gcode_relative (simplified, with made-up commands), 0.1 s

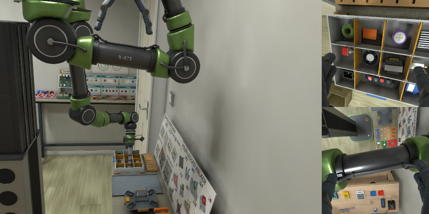R 274 -202 1619, 0 0 -100, 100 0 0, 126, tips 0 -75 146, 12 74 147, -12 74 147. L 362 433 864, 0 22 -98, 0 -98 -22, 126, tips 0 75 146, 12 -74 146, -12 -74 147. Base. Camera 235 -981 1625, 20 93 -30, 98 -18 8

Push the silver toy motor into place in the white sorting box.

T2 G91 G1 X-0.3 Y0.1 Z-2.8
